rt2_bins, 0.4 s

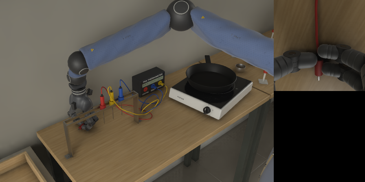R 930 70 861, 0 0 -100, -100 -7 0, 3, tips 0 -15 157, 15 6 159, -15 14 159. Base. Camera 127 800 1727, 48 -69 -54, -83 -56 -1

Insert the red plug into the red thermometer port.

0 128 128 134 128 128 128 255 128 129 128 128 128 128 128 128 128 128 128 128
